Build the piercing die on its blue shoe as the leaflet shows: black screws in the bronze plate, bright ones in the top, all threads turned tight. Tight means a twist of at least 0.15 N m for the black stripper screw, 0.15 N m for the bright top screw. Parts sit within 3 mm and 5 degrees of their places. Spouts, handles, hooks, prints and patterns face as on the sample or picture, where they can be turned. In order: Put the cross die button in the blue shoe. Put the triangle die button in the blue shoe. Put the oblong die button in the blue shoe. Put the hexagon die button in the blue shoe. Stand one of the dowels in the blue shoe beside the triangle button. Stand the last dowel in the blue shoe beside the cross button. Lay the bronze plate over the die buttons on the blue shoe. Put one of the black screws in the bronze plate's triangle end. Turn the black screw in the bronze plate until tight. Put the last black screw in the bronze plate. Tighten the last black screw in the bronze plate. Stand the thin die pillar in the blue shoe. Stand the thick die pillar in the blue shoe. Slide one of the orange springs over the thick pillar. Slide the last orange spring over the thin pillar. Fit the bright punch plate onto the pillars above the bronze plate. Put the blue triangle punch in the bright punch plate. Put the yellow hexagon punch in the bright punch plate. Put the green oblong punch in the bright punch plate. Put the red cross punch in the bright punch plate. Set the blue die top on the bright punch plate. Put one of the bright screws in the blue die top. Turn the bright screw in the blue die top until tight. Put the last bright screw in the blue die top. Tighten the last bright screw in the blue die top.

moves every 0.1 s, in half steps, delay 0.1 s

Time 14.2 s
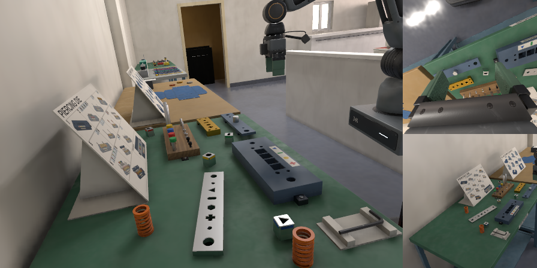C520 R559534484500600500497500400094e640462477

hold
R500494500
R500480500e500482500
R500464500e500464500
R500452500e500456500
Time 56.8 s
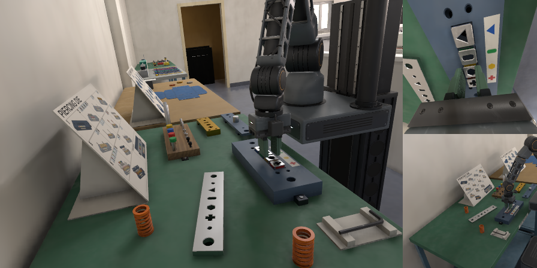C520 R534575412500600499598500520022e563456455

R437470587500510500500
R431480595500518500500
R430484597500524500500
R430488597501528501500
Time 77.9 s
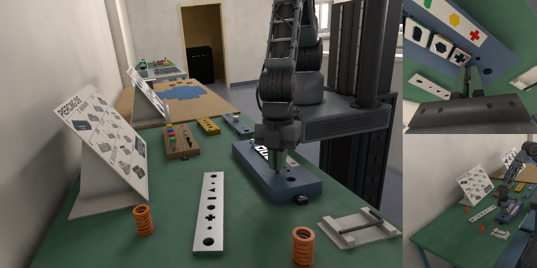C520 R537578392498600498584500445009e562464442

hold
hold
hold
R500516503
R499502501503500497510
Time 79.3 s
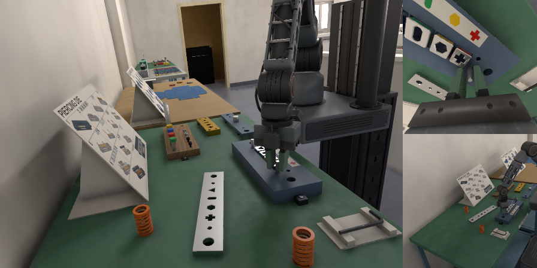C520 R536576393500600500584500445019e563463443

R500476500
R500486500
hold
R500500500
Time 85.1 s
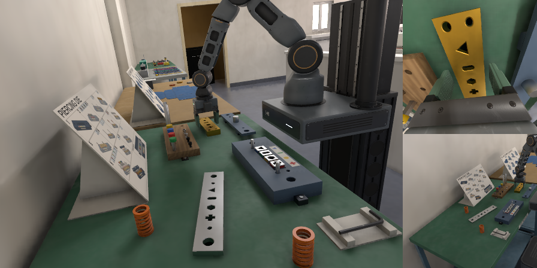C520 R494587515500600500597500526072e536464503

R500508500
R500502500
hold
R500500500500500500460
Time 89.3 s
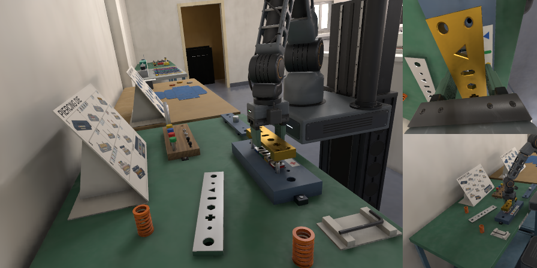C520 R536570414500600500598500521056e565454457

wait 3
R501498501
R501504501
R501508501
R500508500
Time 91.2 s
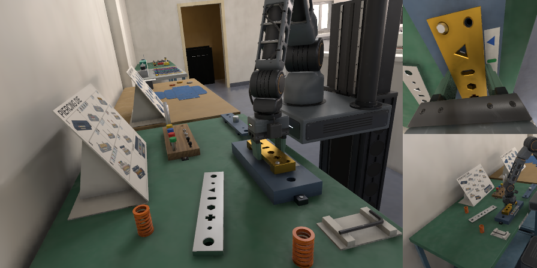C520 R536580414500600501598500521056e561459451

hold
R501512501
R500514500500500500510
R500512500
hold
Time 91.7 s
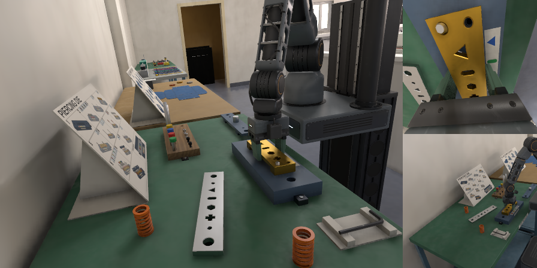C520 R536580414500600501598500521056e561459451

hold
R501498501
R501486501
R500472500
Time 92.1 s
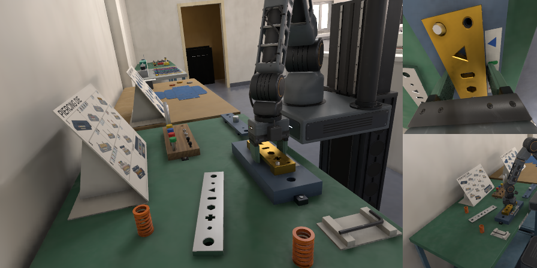C520 R536581414500600501598500521066e560459450

R493458507
R481450518500500500460
R457458539500498500460
R434472559500496500460
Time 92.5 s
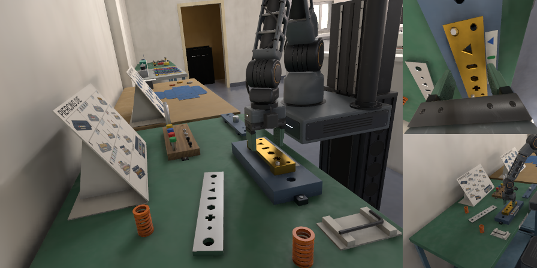C520 R533572416499600500598500521066e563455456

R420482573500492500500
R416490577500488500500
R411494578501486501467
R411498578501486501500
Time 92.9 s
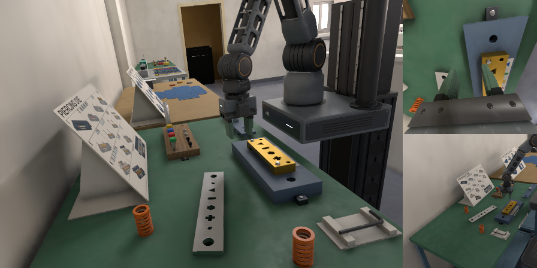C520 R516569432500600500596500528043e558453465

R411500578501486501500
R411500581500486500500
R413504580500484500500
R411506581501486501500
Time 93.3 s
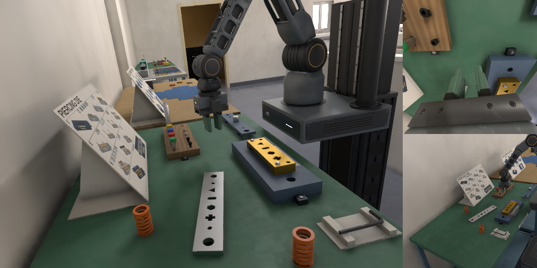C520 R497568449500600500593500538023e550455471

R414510578501488501500
R417516573501492501500
R436528557501496501500
R454536539
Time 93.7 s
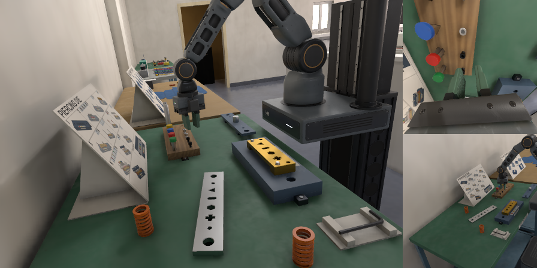C520 R479571465500600500590500545023e539460477

R476536521
R490528507
R499514501
hold
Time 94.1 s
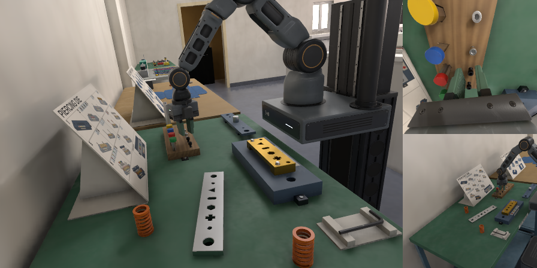C520 R475578469500600500589500545023e532466479

R500502500
hold
hold
R499508499
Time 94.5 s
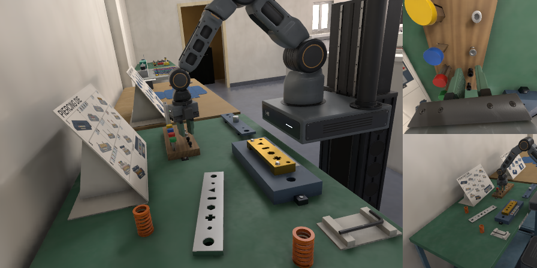C520 R475578469500600500589500545023e532466479

R499516499
R500518500
R500514500
R500508500
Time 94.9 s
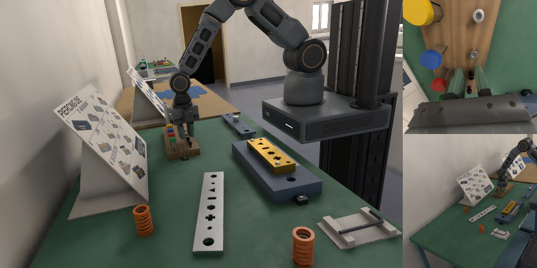C520 R475581469500600500589500545023e531468478

R500504500
hold
R500500500500498500477
hold
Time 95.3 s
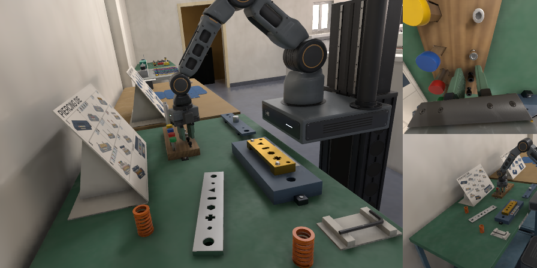C520 R475582469500600500589500545023e530468478

hold
hold
hold
hold
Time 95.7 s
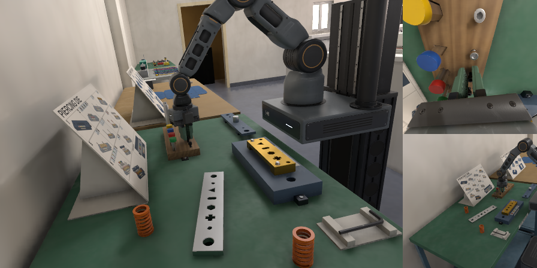C520 R475582469500600500589500546012e530468478

hold
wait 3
R500484500
R503468500
R506452497
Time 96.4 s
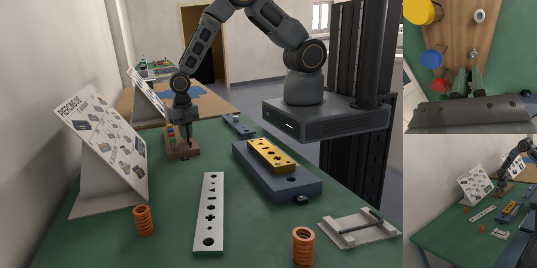C520 R475579469500600500589500546012e531468478

R513444493
R538442479
R565448464499498499500
R587456451499494499500
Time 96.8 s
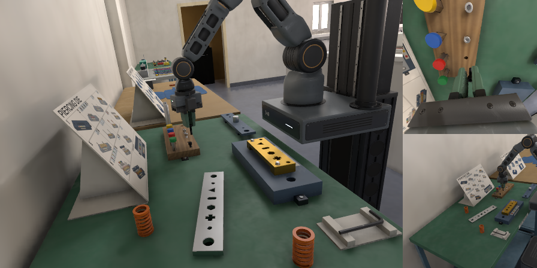C520 R481568465499600500589500546012e539461479

R598466446499490499500
R602476445501488499500
R604482443501488499500
R604488443499488499500
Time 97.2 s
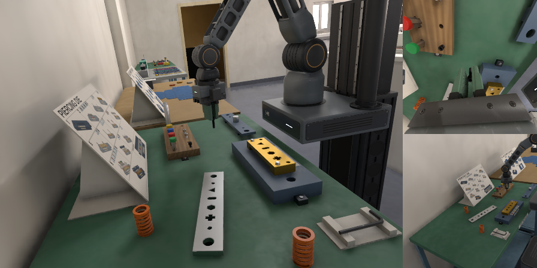C520 R502561454499600501585500552012e555452477

R605490445499488499500
R602496445499490499500
R597506447499492499500
R578520457
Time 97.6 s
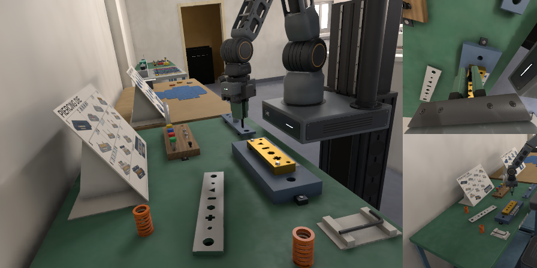C520 R524559442499600500581500559012e568447476

R554530469
R528534483
R510530493
hold
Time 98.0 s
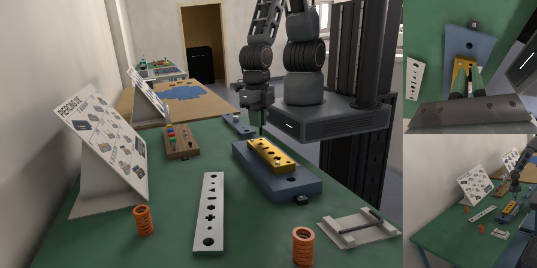C520 R534566437500600500580500560012e570447473

R499504501
hold
hold
hold
R500502500
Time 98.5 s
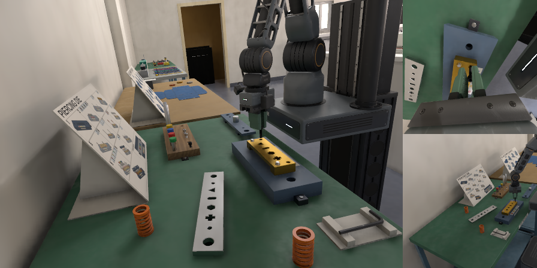C520 R534567437500600500580500559012e569448471

hold
R500506500
R500508500
R500510500
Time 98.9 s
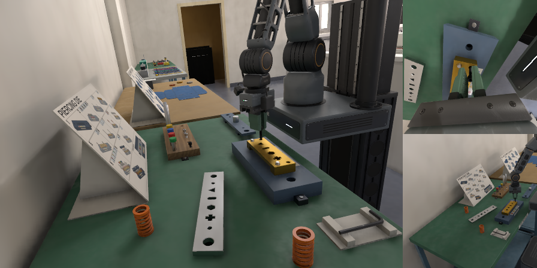C520 R534568437500600500580500560012e568448471

R500510500
R500510500
R500510500
R500510500
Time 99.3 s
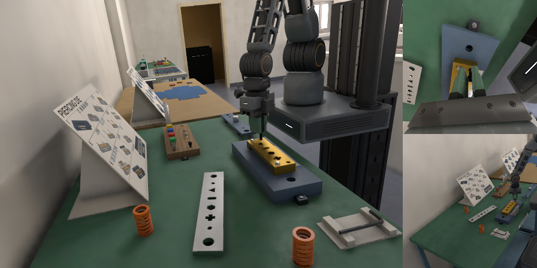C520 R534570437500600500580500560012e567449469

R500510500
R500510500
R500512500
R500512500
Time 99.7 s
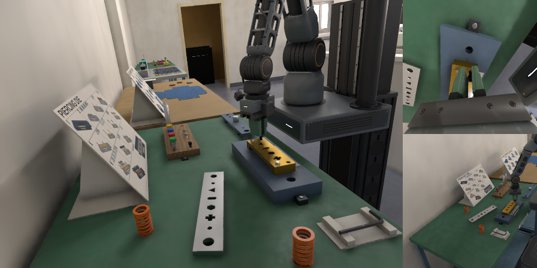C520 R534572437500600500580500560012e565450468

R500510500
R499508501
R500508500
R500500500
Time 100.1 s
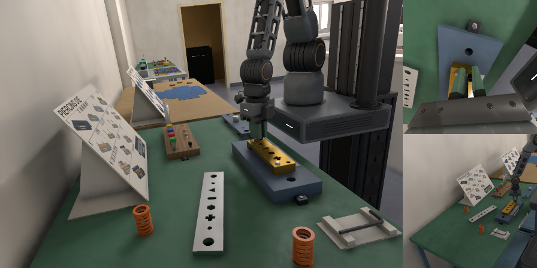C520 R534574437500600500580500560012e563451466

hold
hold
hold
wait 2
R503500503500548500500
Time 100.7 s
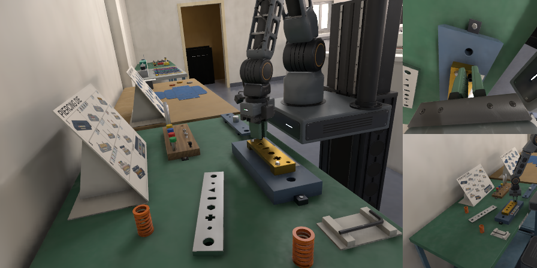C520 R534574437500600500580500560012e563451466

R507500504501598499500
R508500503501616499500
R510500502501616499500
R510500499501618499500
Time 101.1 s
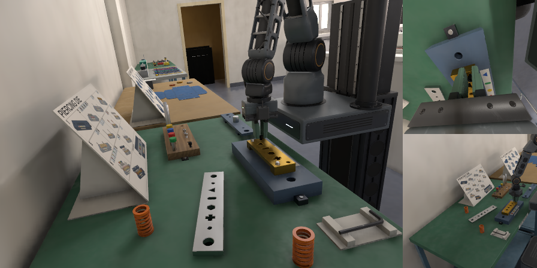C520 R536574437500600500599500485012e564451466

R510500496500618500500
R509500494500618500500
R507500493499620499500
R506500492499618499500
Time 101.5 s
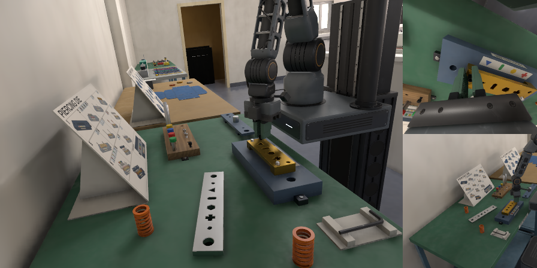C520 R537574436500600501560501420012e565450466

R503500492500618500500
R502500490500618500500
R499500490500620500500
R496500490500620500500
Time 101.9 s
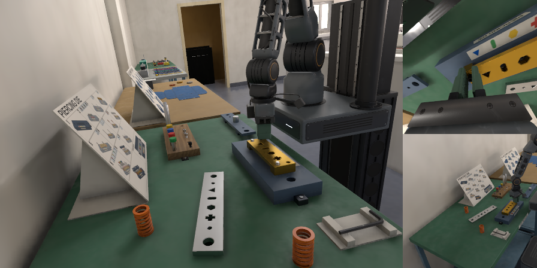C520 R537574434500600501477501403012e565451465

R494500491500618500500
R493500493500616500500
R492500494500618500500
R490500496500620500500
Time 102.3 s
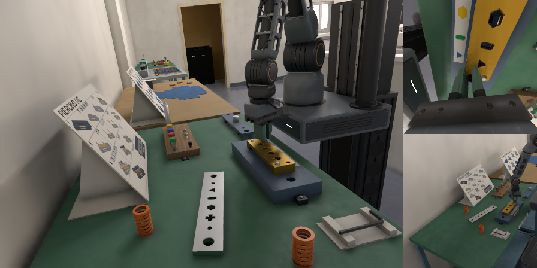C520 R536574433500600501410501456012e564451464

R490500498499612501510
R493500499499570501505
hold
hold
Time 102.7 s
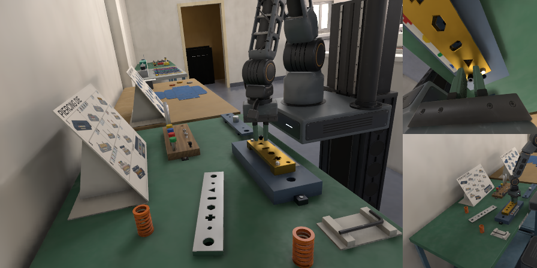C520 R534574432500600500402500520018e563452464

hold
hold
R501500501500492500500
R504500501500452500500
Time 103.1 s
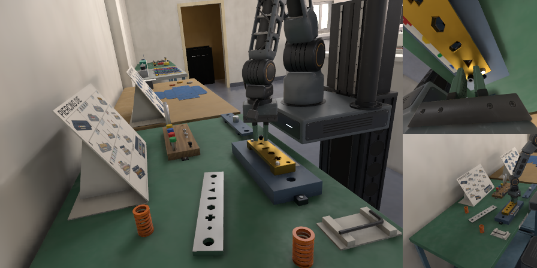C520 R535575432500600500402500519017e563452464

R508500500500408500500
R510500502500386500500
R508498503500382500500
R507498507500382500500
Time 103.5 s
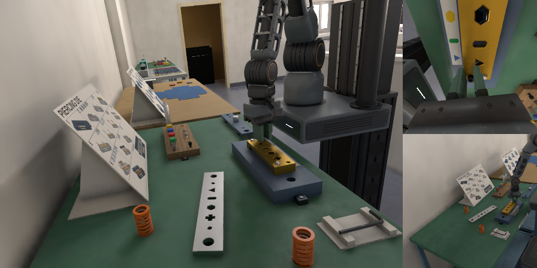C520 R536575433500600500412500453017e564451464

R506500509500382500500
R506500509500380500500
R503500509500382500500
R501500510500382500500
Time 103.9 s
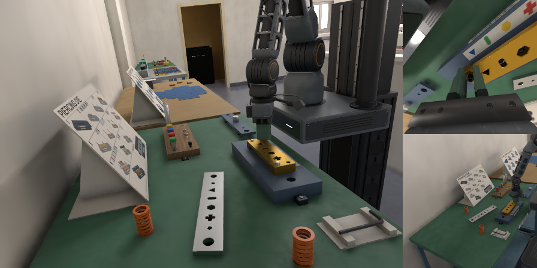C520 R538574434500600500481500402017e565451465

R498500510500382500500
R496500510501382501500
R494500508501382501500
R493500507500382500500
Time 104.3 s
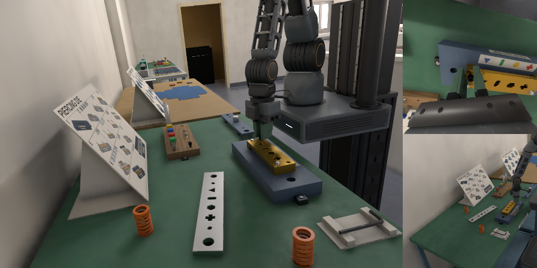C520 R537574436500600500563500423017e565450466

R491500506500380500500
R490500504500382500500
R490500501500382500500
R490500498500380500500
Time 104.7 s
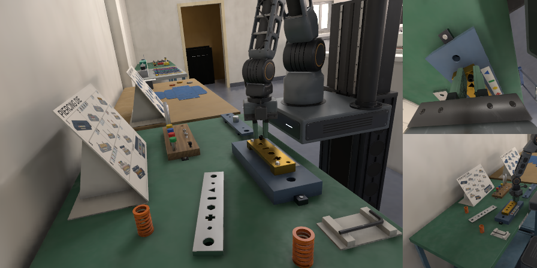C520 R535574437500600500600500500017e564451466

R490500496500390500483
R494500497500432500500
R499500499501474501500
hold
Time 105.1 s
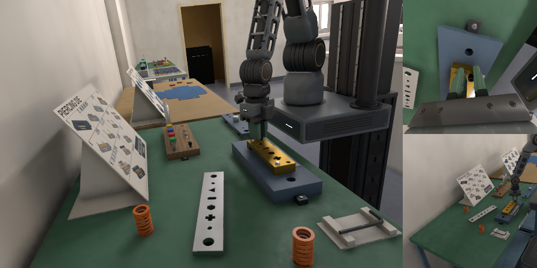C520 R534574437500600500580500560017e563451466

R500500500500500500500
hold
R500500500500508500500
R503500503500550500500
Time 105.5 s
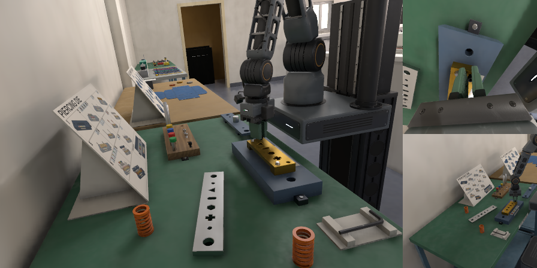C520 R534574437500600500580500560011e563451466

R506500503500594500500
R510500502500614500500
R508500500500618500500
R509500497500618500500
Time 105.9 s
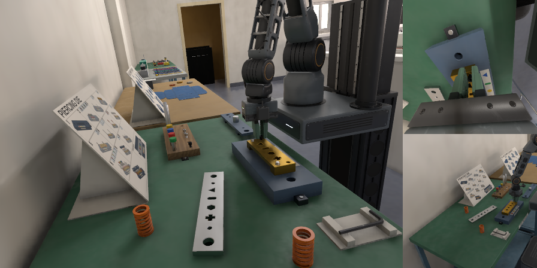C520 R535575437500600501600500496011e564451466

R510500496500618500500
R507500493500618500500
R506500492500620500500
R504500490499618501500
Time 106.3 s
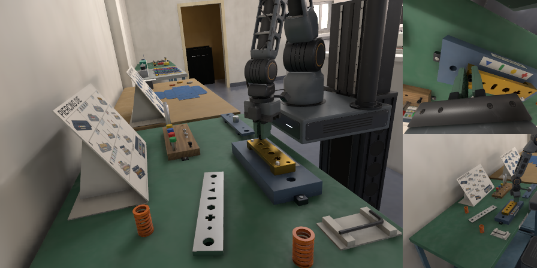C520 R537575436500600501560500420011e565451466

R502500490499618501500
R500500489500618500500
R497500489500620500500
R496500490500618500500
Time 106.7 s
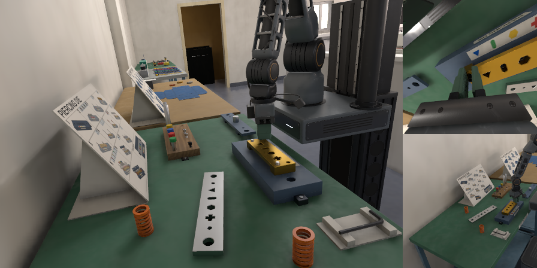C520 R538575434500600501476501403011e565451465

R494500491499618501500
R493500493499618501500
R492500494500618500500
R489500497500618500500
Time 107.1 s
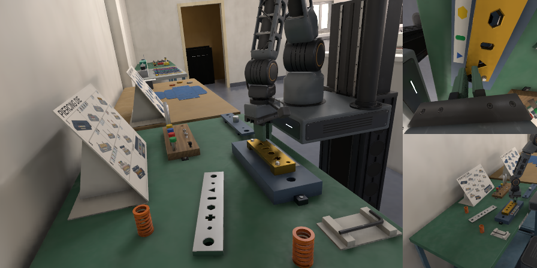C520 R536575433500600501410500457011e564451464

R490500498499610501500
R493500499499570501500
R497500500500526500500
hold
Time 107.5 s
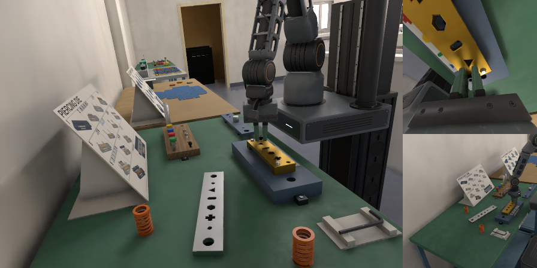C520 R535575432500600500402500519011e563452464

hold
R499500499500498500510
R499500499500498500506
hold
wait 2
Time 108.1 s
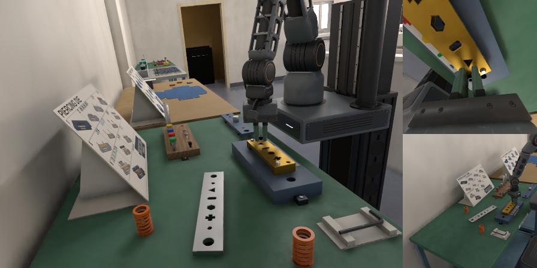C520 R535575432500600500402500519015e563452464

hold
R501500501500492500500
R504500501500452500500
R508500500500408500500
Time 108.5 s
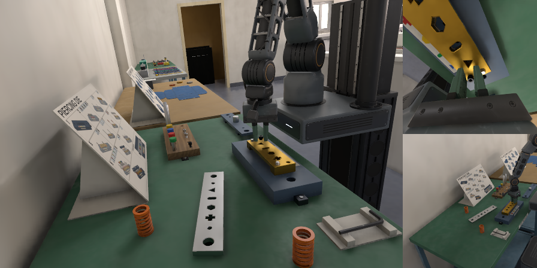C520 R535575432500600500401500517017e563452464

R511500503500386500500
R510500504500382500500
R508498506500382500500
R507498507500380500500
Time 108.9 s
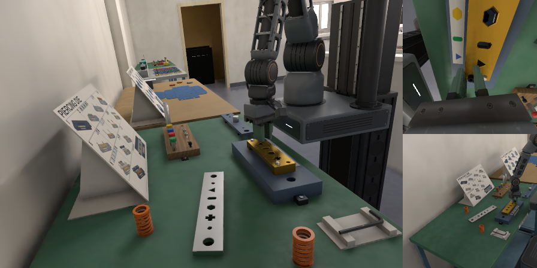C520 R537575433500600500417500444017e564451464

R504500510500380500500
R501502510500382500500
R498500510500382500500
R498500510500382500500
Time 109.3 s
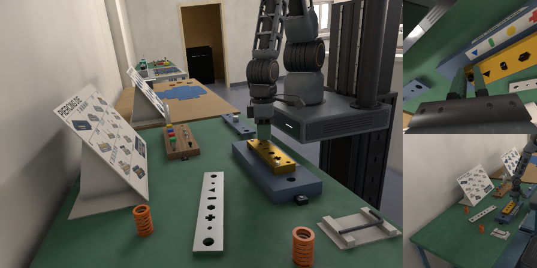C520 R538575434500600500491500400017e565451465

R497500508500382500500
R494500508500382500500
R493500507500380500500
R491500506500382500500
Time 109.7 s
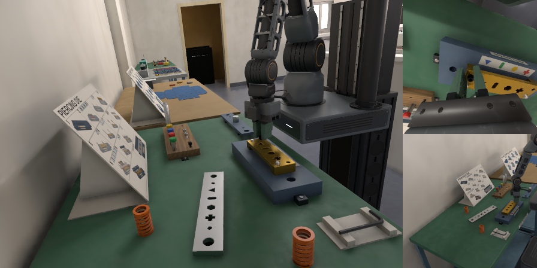C520 R537575437500600500579500438017e564451466

R490500504501382501500
R490500501501380501500
R490500498500380500500
R492500497500390500483
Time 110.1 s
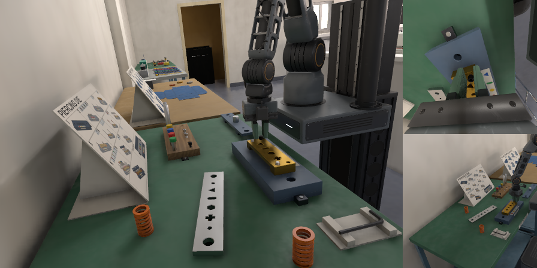C520 R535575437500600500599500511017e564451466

R494500497500430500500
hold
hold
hold
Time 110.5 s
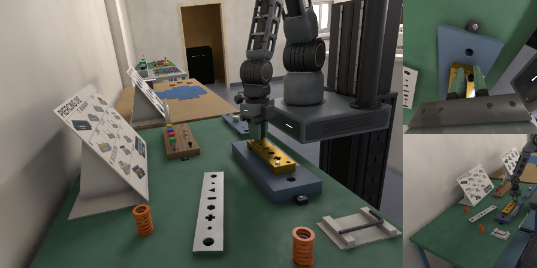C520 R534575437500600500580500560017e563451466

R500500500500500500500
R500500500500508500500
R504500501500548500500
R506500503500594500500
